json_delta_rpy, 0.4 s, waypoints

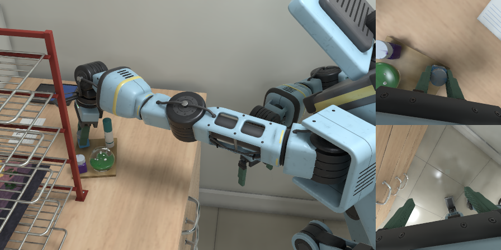R 399 154 527, 0 0 -100, 0 -100 0, 110. L 725 567 658, 7 25 -97, 96 -28 0, 30. Camera -257 936 1492, 62 -48 -62, -60 -80 1

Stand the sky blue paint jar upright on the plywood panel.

{"right": {"position": {"x": -0.1, "y": 0.1, "z": 0.0}}, "left": {"position": {"x": 0.0, "y": 0.0, "z": -3.5}, "rotation": {"roll": 0.1, "pitch": -0.2, "yaw": 0.0}, "grip": 0.40}}
